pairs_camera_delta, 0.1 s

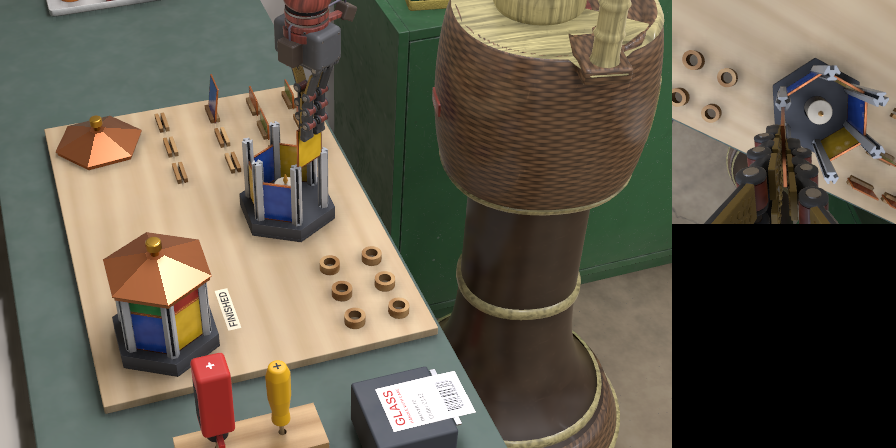R -42 -153 1713, 0 76 64, -74 -43 51, 2. Base. Camera 2111, 0 -76 -65

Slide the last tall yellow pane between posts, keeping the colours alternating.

position x=+1 y=+27 z=+23 rotation rx=+0.1 ry=+0.1 rz=-0.1 grip=-2 | base forward=+0 left=+0 turn_left=+0.0
